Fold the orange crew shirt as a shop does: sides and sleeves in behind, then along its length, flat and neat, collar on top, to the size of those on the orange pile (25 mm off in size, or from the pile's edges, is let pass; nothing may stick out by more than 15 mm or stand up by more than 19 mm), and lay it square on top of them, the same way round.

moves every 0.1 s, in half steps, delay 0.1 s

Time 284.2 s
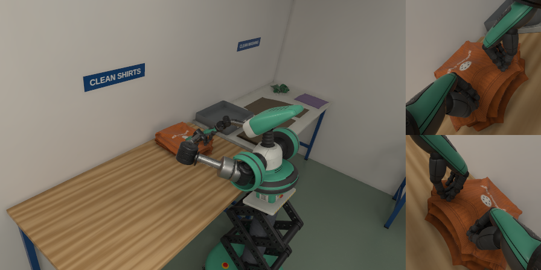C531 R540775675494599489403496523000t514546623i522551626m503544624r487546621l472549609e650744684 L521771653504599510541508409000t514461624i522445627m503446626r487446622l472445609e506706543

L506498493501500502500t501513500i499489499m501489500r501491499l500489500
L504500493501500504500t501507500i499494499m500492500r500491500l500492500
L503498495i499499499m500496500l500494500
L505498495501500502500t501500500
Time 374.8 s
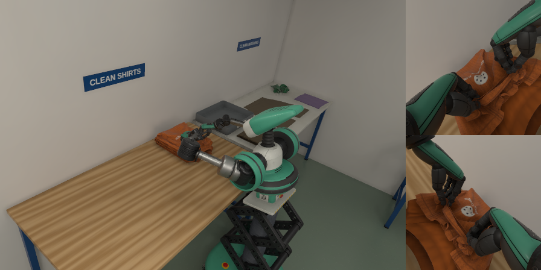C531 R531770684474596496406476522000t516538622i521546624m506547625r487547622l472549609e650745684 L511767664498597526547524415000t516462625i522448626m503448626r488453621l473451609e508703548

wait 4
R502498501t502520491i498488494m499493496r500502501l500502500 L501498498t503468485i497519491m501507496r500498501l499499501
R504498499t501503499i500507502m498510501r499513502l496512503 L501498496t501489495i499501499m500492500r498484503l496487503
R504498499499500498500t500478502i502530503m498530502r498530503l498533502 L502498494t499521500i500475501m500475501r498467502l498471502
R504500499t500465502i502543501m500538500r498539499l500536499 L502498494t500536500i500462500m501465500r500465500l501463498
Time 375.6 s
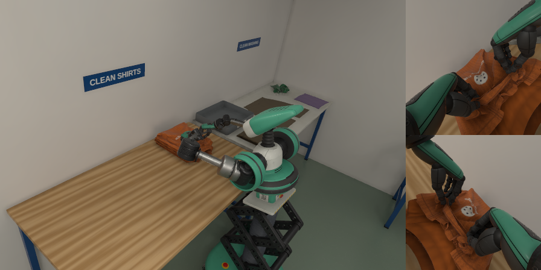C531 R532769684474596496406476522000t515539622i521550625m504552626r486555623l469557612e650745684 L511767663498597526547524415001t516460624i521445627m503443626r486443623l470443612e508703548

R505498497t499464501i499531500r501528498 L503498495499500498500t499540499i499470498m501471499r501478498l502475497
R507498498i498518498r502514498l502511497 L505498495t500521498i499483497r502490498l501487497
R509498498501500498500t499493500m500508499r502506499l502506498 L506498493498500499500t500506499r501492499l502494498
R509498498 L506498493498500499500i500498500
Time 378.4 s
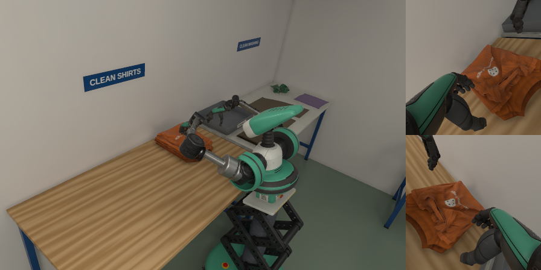C531 R552741695496600499405496531073t515502625i521590626m504591625r487591622l472592608e654730687 L509741643500600505551505414073t515497624i521410625m504409625r488409622l472407608e511689534

R524476519501502496500 L490478475494500500500
R522480518501502496500 L490480475
R521482516501502496500 L491484477496500499500
R519482515 L491484479e503494482
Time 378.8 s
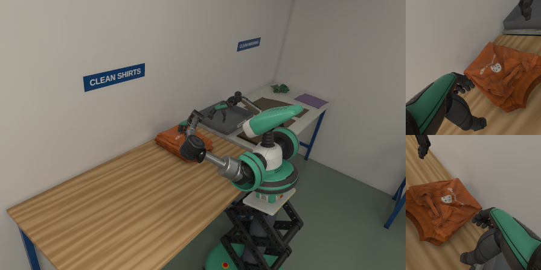C531 R557737699499600500405499532073t515502625i521590626m504591625r487591622l472592608e655728687 L507736638500600502551502414073t515497624i521410625m504409625r488409622l472407608e511689530

R512490509 L493490488
R505496505
hold
R500500500 L500500500
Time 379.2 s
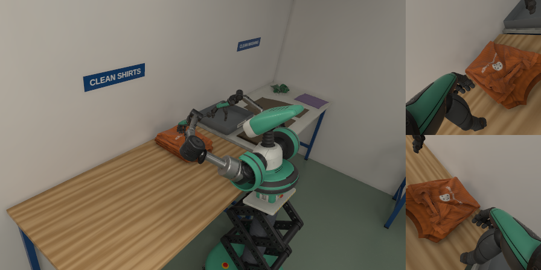C531 R559735700499600500406499533073t515502625i521590626m504591625r487591622l472592608e656727687 L506735636500600501551500414073t515497624i521410625m504409625r488409622l472407608e511688528

hold
R497502495i500501500r500498500l500499500 L501502502t500497500i500501500m500501500r500502500l500502501
R490506491500502500500t500506500i500496500m500498500 L504506509t500492500i500504500m500502500
R483512487t500500499i500499500 L504510517502498501500t500497500i500501500m500501500
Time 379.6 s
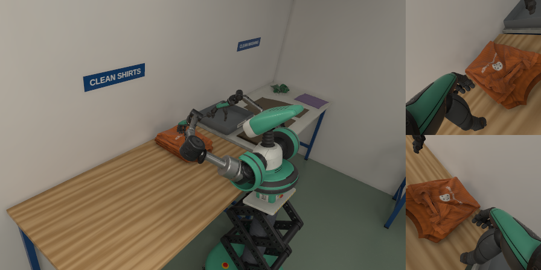C531 R558735700500600500406500533073t515503625i521591626m504591625r487590622l473591608e656727687 L506735636500600500551500414071t515496624i521410625m504410625r488409622l472408608e511688528

R481514485499502502500t500503500i500498500 L505512520502498499500t500502500m500501500
R481514485497502503500t500499500i500501500 L505516520502498499500
R480514482 L505516520502498499500
R478518482499502504500 L505518522504496499500
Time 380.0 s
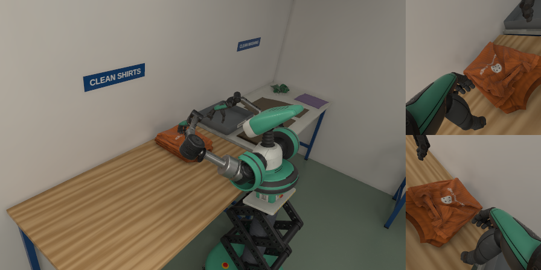C531 R554738697498600499406499535069t515505625i521589626m504589625r487590622l472591608e654728687 L507738640501600502552501415069t515495624i521411625m504411625r488410622l472409609e511688531

R476522481499502504500 L504520524
R476524481499504504500 L506524524504498499500
R474526481499504504500 L506524524504498499500
R474528479499502504500 L506526524506496500500
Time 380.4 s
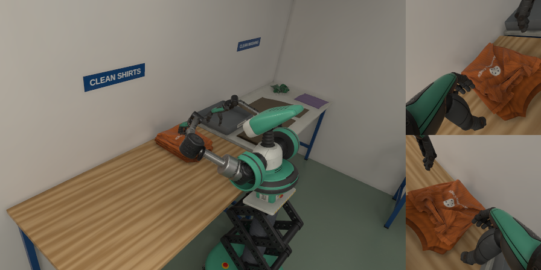C531 R549743693496600498407497536069t515505625i521589626m504589625r487590622l472591608e652730687 L508743645501600505554503416070t515496624i521411625m504411625r488410622l472409609e511689536

R474530479497502505500 L506528524506496500500e501502519
R476532481497504505500e494510498 L506530524506498500500
R475534483498504506500 L505530522504498499500
R477534484498504506500 L505532520504498499500
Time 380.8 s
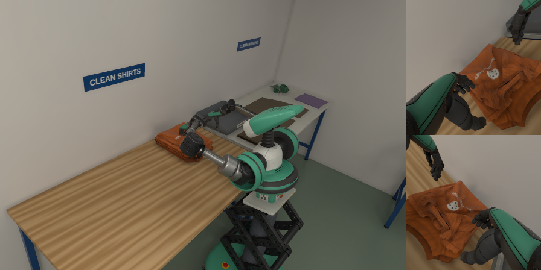C531 R544749689493600497408495538069t515505625i521589626m504589625r487590622l472591608e650733687 L509748651502600508555506417070t515496624i521411625m504411625r488410622l472409609e511690540

R477536484498504506500 L506534518506496500500
R479534486498504506500 L504534517506496500500
R481534487498504506500 L504534516506498500500
R482532489497504505500 L504532516506498500500
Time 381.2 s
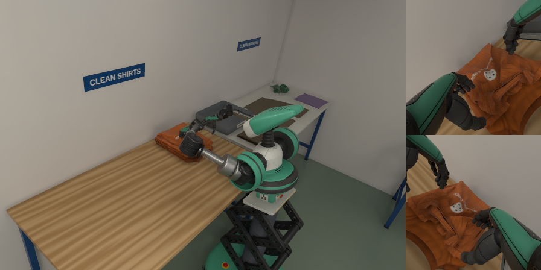C531 R540756686489599496409491541069t515505625i521589626m504589625r487590622l472591608e648736686 L510755655502599512557509418070t515496624i521411625m504411625r488410622l472409609e510693544

R484532490497504505500 L503530511506498500500
R486530492498504506500 L504528509
R491530494 L502528507504500499500
R495528497499502504500 L503528505e498508506
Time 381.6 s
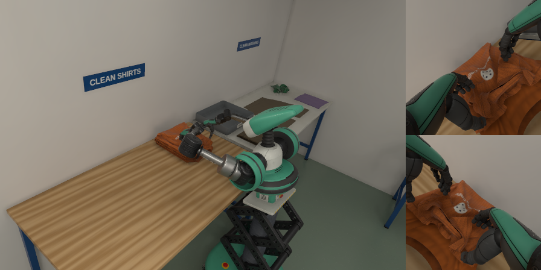C531 R536763684485599494411489543069t515505625i521589626m504589625r487590622l472591608e647739685 L511761657502599516558511419070t515496624i521411625m504411625r488410622l472409609e509696546

R499528498499502502500 L499526502
R499528498 L500524500
R500526500 L501524498
R500522500 L501518498
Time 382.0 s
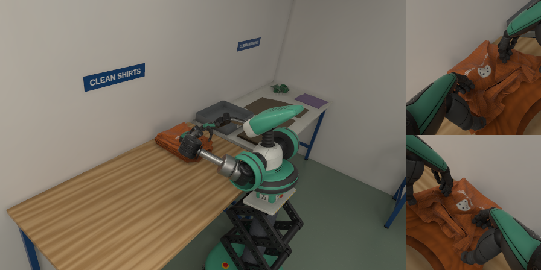C531 R536768683484599494411488544069t515505625i521589626m504589625r487590622l472591608e648742685 L511767658503599517558512419070t515496624i521411625m504411625r488410622l472409609e509698547

hold
L500502500
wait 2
Rt500501500i500498500m500497500r500497500l500494501 Lt500497500i500503500m500503500r500502500l500503501
R500500500t500503500i500496500m500495500r500495500l500492501 Lt500495500i500505500m500505500r500504500l500505501
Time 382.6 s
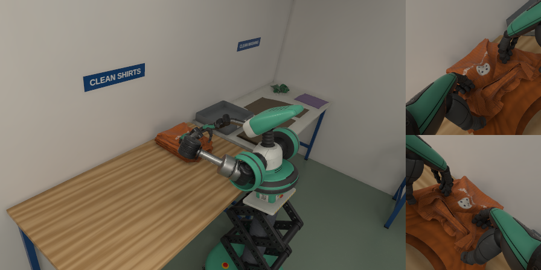C531 R536770683484599494411488544069t515505625i521589626m504589625r487589622l472591608e649743684 L511769658503599517558512419070t515496624i521411625m504411625r488410622l472409609e509700548

Ri500496500m500495500l500493501 L500500500t500495500m500505500r500504500
Rt500503500i500496500m500495500r500495500l500495500 Lt500495500i500505500m500505500r500505500l500503500
R500500500t500503500i500496500m500495500r500495500l500495500 Lt500495500i500505500m500505500r500505500l500503499
Rt500503500i500496500m500495500r500495500l500496500 Lt500495500i500505500m500505500r500505500l500503499
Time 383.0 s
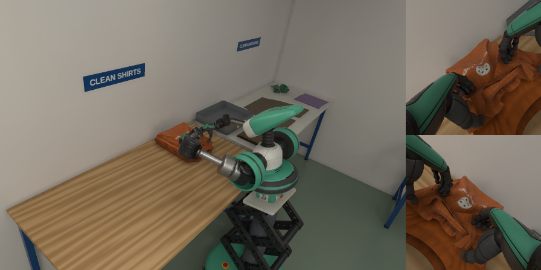C531 R536771684484599494411488544061t515508625i521584626m504583625r487583622l472581609e649743684 L511769658503599517558512419057t515490624i521417625m504417625r488416622l473415610e509700548

Rt500504500i500495500m500495500r500495500l500495500 Lt500496500i500505500m500505500r500505500l500504500
Rt500504500i500495500m500495500r500495500l500495500 Lt500496500i500505500m500505500r500505500l500506500
Rt500504500i500495500m500495500r500495500l500495500 Lt500496500i500505500m500505500r500505500l500506500
Rt500504500i500495500m500495500r500495500l500495500 Lt500496500i500505500m500505500r500505500l500505500
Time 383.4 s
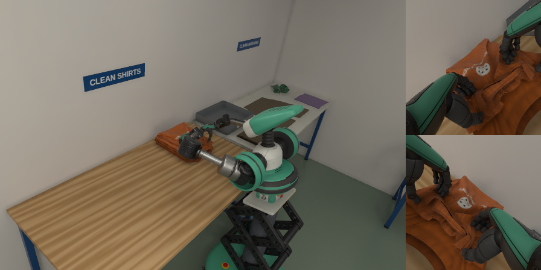C531 R536771684484599494411488544050t515512625i521578626m504576625r487577622l472575609e649743684 L511769658503599517558512419046t515485624i521423625m504423625r488422622l473422609e509700548

Rt500505500i500495500m500495500r500495500l500495500 Lt500496500i500505500m500505500r500505500l500505500
Rt500505500i500494500m500495500r500495500l500495500 Lt500496500i500505500m500505500r500505500l500505500
Rt500505500i500494500m500495500r500495500l500495500 Lt500496500i500505500m500505500r500506500l500505500
Rt500506500i500494500m500495500r500495500l500495500 Lt500496500i500506500m500505500r500506500l500505500
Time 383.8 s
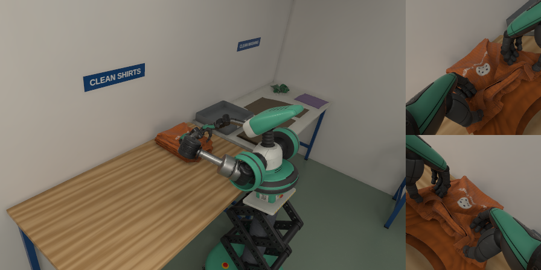C531 R536771684484599494411488544038t515518625i521572626m504570625r488571622l472569609e649743684 L511769658503599517558512419036t515480624i521429626m504429625r488429622l473428609e509700548

Rt500506500i500494500m500495500r500494500l500495500 Lt500495500i500506500m500505500r500506500l500505500
Rt500506500i500494500m500495500r500494500l500495500 Lt500495500i500506500m500505500r500506500l500505500
Rt500506500i500494500m500494500r500494500l500495500 Lt500495500i500506500m500505500r500506500l500505500
Rt500506500i500494500m500494500r500494500l500495500 Lt499494500i500507500m500505500r500506500l500505500
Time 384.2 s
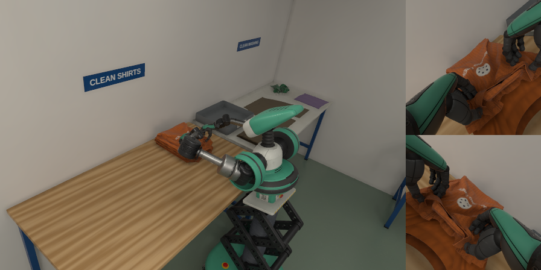C531 R536771684484599494411488544025t515524625i521564626m504564626r488564622l472562609e649743684 L511769658503599517558512419025t516476625i521435626m504435625r488436622l472434609e509700548

Rt500506500i500493500m500494500r500494500l500494500 Lt499494500i500507500m500505500r500506500l500505500
Rt500506500i500493500m500494500r500494500l500494500 Lt500493500i500508500m500505500r500506499l500505500
Rt500507499i500493499m500494499r500494500l500494500 Lt500493500i500509499m500505500r500506499l500505500
Rt500507499i500492499m500494499r500494500l501494500 Lt500492499i500510498m500506499r500506500l500505500
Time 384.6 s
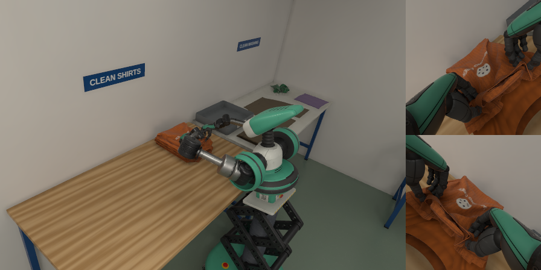C531 R536771684484599494411488544011t515531625i521557626m504557626r487556622l472555609e649743684 L511769658503599517558512419015t515471625i521442627m504441626r488443622l472441609e509700548

Rt500507500i500493499m500494500r500494500l501495500 Lt500491499i500510498m500506500r500505500l500505500
Rt500506500i500493499r500494499 Lt500491499m500505500r500505500l500505500
Rt500507499i500494498m500495500 Lt501491499i499505499m500505500r500506500l500505500
Rt500509499m500495499 Lt501496499i499503499m500506500l500505500
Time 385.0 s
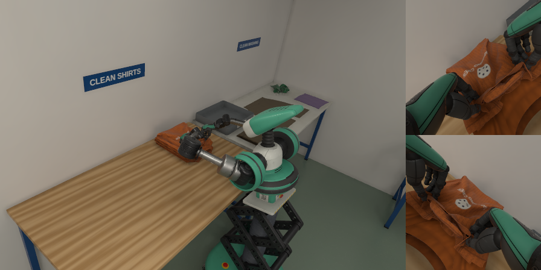C531 R536771684484599494411488544002t515535626i521552626m504551626r487549622l473550609e649743684 L511769658503599517558512419004t514467626i522448626m504448626r487449622l472447609e509700548

Rt500510497i500495498m501498499r500499500 Lt501493498i499504498m500501499
Rt502522492i499488496m501496497 Lt502480494i499511496m500503497r500501499
Rt503532485i498481492m501492495 Lt504469488i498516493m500506496
Rt503534484i497479491 Lt505462483i498519491m500508496
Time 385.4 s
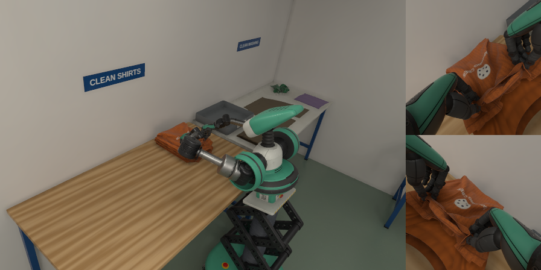C531 R536771684484599494411488544000t516539625i522552626m504548625r487547621l473549609e649743684 L511769658503599517558512419001t514466626i521450626m504450625r487453622l472451609e509700548

Rm501492496
hold
R500502500t504533484m501492496 L500502500
hold
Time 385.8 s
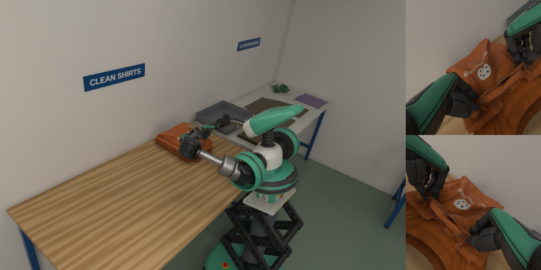C531 R536771684484599494411488544000t515539625i521551626m504548625r487547621l473549609e649743684 L511769658503599517558512419000t514464625i521449626m503450625r487453621l472451609e509700548

R500502500
R500502500m502492496 L501502498
Ri498479490
L500502500
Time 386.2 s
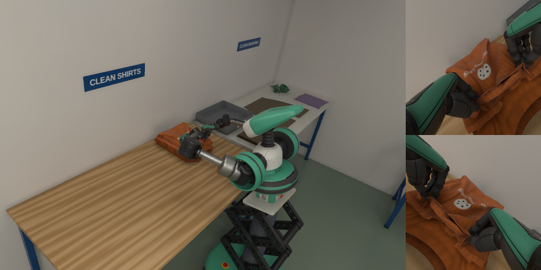C531 R536771684484599494411488544000t515539625i521551626m505547625r487547621l473549609e649743684 L511769658503599517558512419000t514464625i521449626m503450625r487453621l472451609e509700548

R500502500 L500502500
L500502500
L500502500
R500502500 L500502500
hold
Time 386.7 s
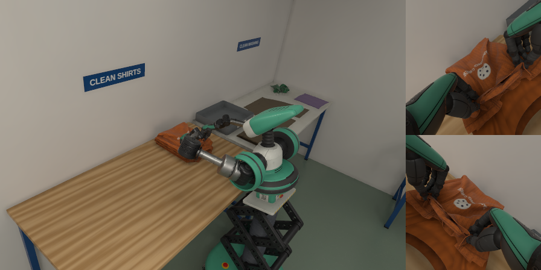C531 R536771684484599494411488544000t517539625i522551626m507548626r487547621l473549609e649743684 L511769658503599517558512419000t514464625i521449626m503450625r487453621l472451609e509700548

R500502500 L500502500
R501502498
L500504500
R500502500
hold
R500502500
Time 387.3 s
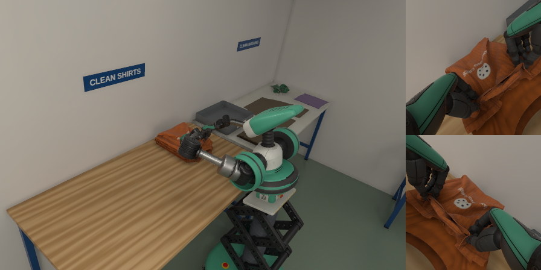C531 R536772684484599494411488544000t517539625i522551626m507548626r487547621l473549609e649743684 L511770658503598517558512419000t514464625i521449626m503450625r487453621l472451609e508700548

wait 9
R500494500 L498494499
R498486501 L498486501
R498478501501498502500 L498480501502502501500
R498474501 L498478501
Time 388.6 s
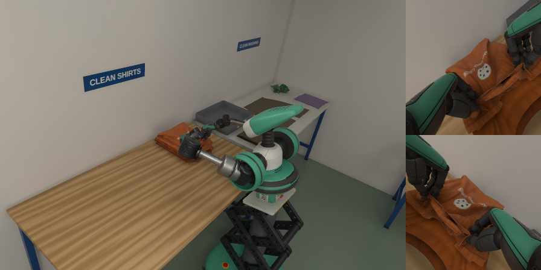C531 R536771684484599494411488544000t517539625i522551626m507548626r487547621l473549609e649743684 L511769658503599517558512419000t514463625i521449626m503450625r487453621l472451609e509700547

R497470503501498502500 L498474501502502501500e502486494
R495468503501498502500 L497470503503502503500e506482500
R495466505501496504500e497484505 L495466505503502503500
R494468507 L495468505501502502500
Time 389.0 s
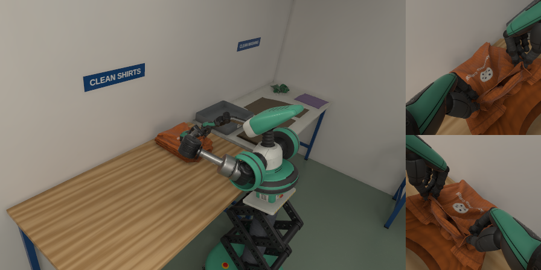C531 R535765684482598495411486543000t517539625i522551626m507548626r487547621l473549609e648741685 L510764658502598519556514419000t514463625i521449626m503450625r487453621l472451609e509697546

R492464508501498504500 L492462506504502501500
R490466506503498505500 L492466506504502501500
R490468508503498505500 L490468506503502503500
R491470510501498504500 L492470506503502503500
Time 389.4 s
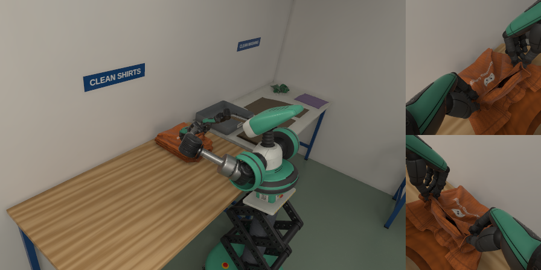C531 R533759686480598496410483541000t517539625i522552626m507548626r487547621l473549609e647739685 L508757660501598521555517418000t514463625i521449626m503450625r487453621l472451609e509696545

R491474510501498502500 L493474504503502503500
R492476508501498502500 L493476504504502501500
R492480506501498502500 L493480504504502501500
R492484506501500504500 L493482504
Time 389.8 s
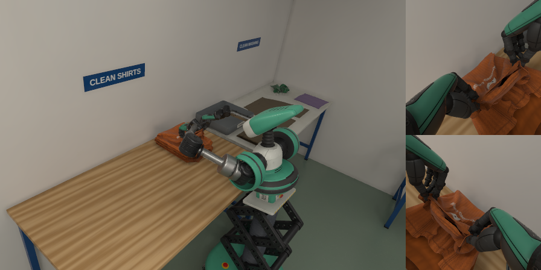C531 R531753688478597496410481539000t517539625i522552626m507548626r487547621l473549609e644738686 L507752661500597523553519418000t514463625i521449626m503450625r487453621l472451609e510695544

R495490505 L497490503501500502500
hold
hold
R501498498 L501498498
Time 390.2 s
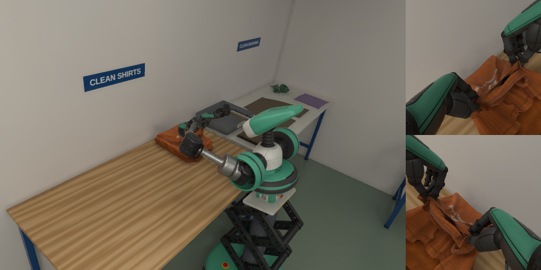C531 R530751689476597497410479539000t517539625i522552626m507548626r487547621l473549609e644737686 L506750662499597524553521418000t514463625i521449626m503450625r487453621l472451609e510694544

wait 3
L500500500
R500496500 L500498500
R497488503502498501500 L497488503502500501500
R494478507503498503500 L492478506
R490472508 L490470508503502503500e506486502
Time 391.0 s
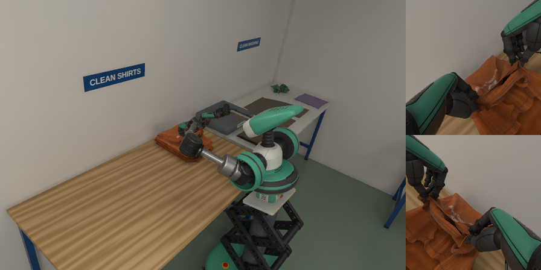C531 R529750689476597497410479539000t517539625i522552626m507548626r487547621l473549609e643737686 L506749662499597524553521418000t514463625i521449626m503450625r487453621l472451609e510694544

R490468508503498505500 L490468508503502505500
R489464510503498505500 L489464510505502505500
R489462512503498505500 L487462509505502503500
R485458511503498505500 L487458511505502503500
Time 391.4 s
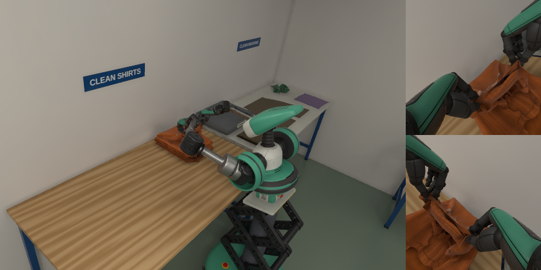C531 R527744691473596499410476537000t517539625i522552626m507548626r487547621l473549609e641735686 L503743664496596526551524418000t514463625i521449626m503450625r487453621l472451609e511692545

R484454512504498507500 L485454511505502503500
R484450512504498507500 L484450512507502506500
R486448515504498507500 L484448512507502506500
R484446512504498509500 L485448511507502506500e508484502
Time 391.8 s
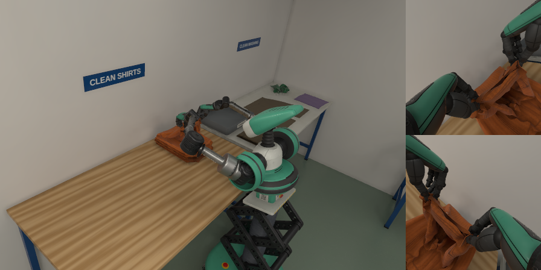C531 R524735694469595501411471535000t517539625i522552626m507548626r487547621l473549609e637732686 L500734666494595530549529418000t514463625i521448626m503450625r487453621l472451609e511691545

R486448513504498509500 L485446511509502504500
R487450511504498509500 L485448511509502504500
R487452511504498509500 L487452509507502504500
R487456511502498507500e488478499 L487456509507502504500
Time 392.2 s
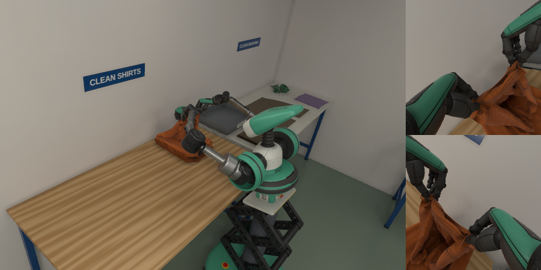C531 R520725696464593502412465533000t517539625i522552626m507548626r487547621l473549609e634729685 L497723669492593535547535419000t514463625i521448626m503450625r487453621l472451609e512689545

R489460510502498507500 L488458507507502504500
R492462508502498507500 L490462506507502504500
R492468506502498507500 L492468506505502503500
R492470506502498507500 L492470506505502503500
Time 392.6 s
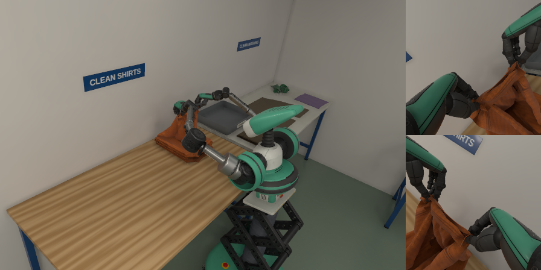C531 R518717698460591503413461531000t517539625i522552626m507548626r487547621l473549609e631725685 L495715670490591540545540420000t514463625i521448626m503450625r487453621l472451609e513688545

R495476505 L495474505
R497484503501500502500 L496484501
R499492502 L500494500
hold
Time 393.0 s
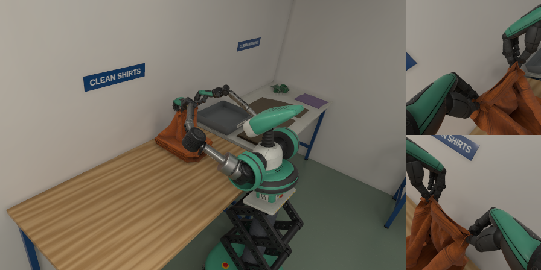C531 R516712700457590504414458530000t517539625i522552626m507548626r487547621l473549609e629724685 L493710672489590542544542420000t514463625i521448626m503450625r487453621l472451609e513688546

hold
hold
R502492499 L502492499
R503474497e496488493 L503474497502500501500e496504499
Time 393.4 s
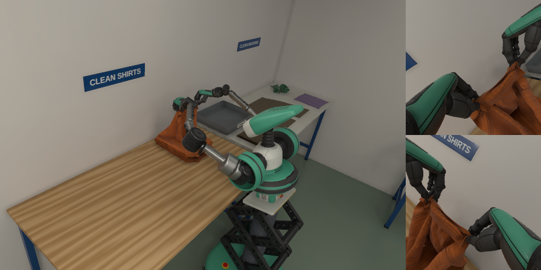C531 R516712700457590504414458530000t517539625i522552626m507548626r487547621l473549609e629724685 L493710672489590542544542420000t514463625i521448626m503450625r487453621l472451609e513688546

R503454495501500502500e491474485 L503454495e493504502
R503440495e489460479 L502440494501500502500e497496505
R503442497e489454479 L501442496e502488509
R502450501e490454481 L500450500e505484512
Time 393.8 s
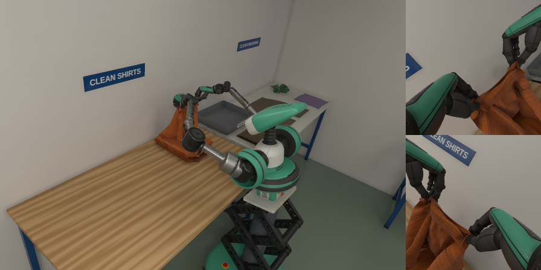C531 R517704699456590505415457530000t517539625i522552626m507548626r487547621l473549609e628719682 L494702671489590543543543421000t514463625i521448626m503450625r487453621l472451609e512687547

R499464504e494458482 L497464503e508482510
R497480505499500498500e500466485 L497480503e507482506
R495496503 L497496503499500498500
R498502499 L498502499
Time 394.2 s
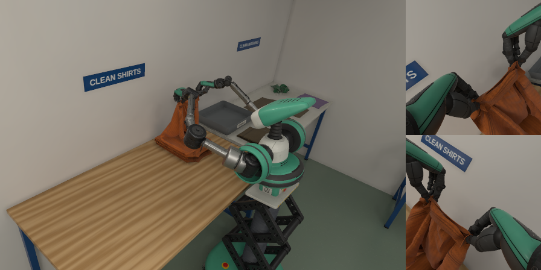C531 R517695700456590504415457530000t517539625i522552626m507548626r487547621l473549609e627710679 L494693671488590542543543421000t514463625i521448626m503450625r487453621l472451609e514684548

L500500500500500500500
R500490500e501494498 L500490500e501496498
R502488501e503492497 L502488499
R502486499e501488496 L502486499
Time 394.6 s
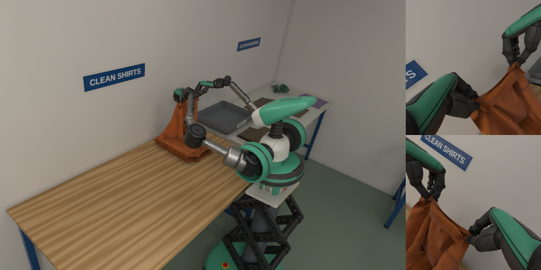C531 R516696700457590504414458530000t517539625i522552626m507548626r487547621l473549609e627710678 L493694672489590542544542421000t514463625i521448626m503450625r487453621l472451609e514684549

R502490499 L502490499
R501488498e499490498 L500490500e501496502
R500490500e499490498 L498490499e501496502
R500486500e501488496 L500488500
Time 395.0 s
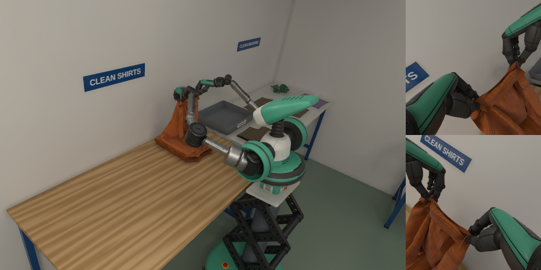C531 R517694700457590504414458530000t517539625i522552626m507548626r487547621l473549609e626708678 L494692672489590542544543421000t514463625i521448626m503450625r487453621l472451609e514682549

R502488499e501490496 L501488498
R502488499e503492497 L502488499
R500492500 L501490498
R500494500 L500494500
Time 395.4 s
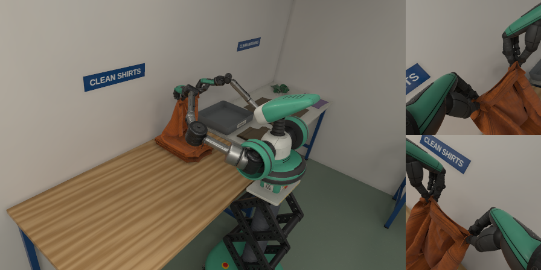C531 R517691700457590504415458530000t517539625i522552626m507548626r487547621l473549609e627705677 L494689672489590542543543421000t514463625i521448626m503450625r487453621l472451609e515680549

R500494500e499494498 L498494499e499502502
R500494500
hold
hold
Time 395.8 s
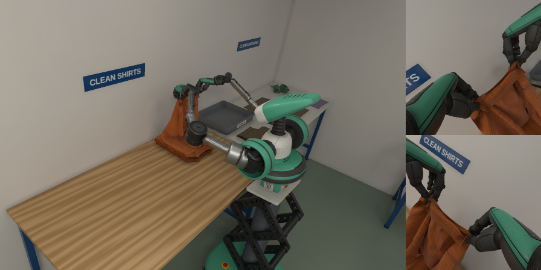C531 R516690700457590504414458530000t517539625i522552626m507548626r487547621l473549609e626704677 L493688672489590542544543421000t514463625i521448626m503450625r487453621l472451609e515680549

hold
hold
hold
hold
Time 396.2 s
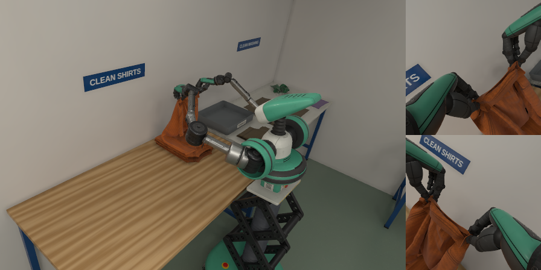C531 R516690700457590504414458530000t517539625i522552626m507548626r487547621l473549609e626704677 L493689672489590542544543421000t514463625i521448626m503450625r487453621l472451609e515680549

hold
hold
hold
hold
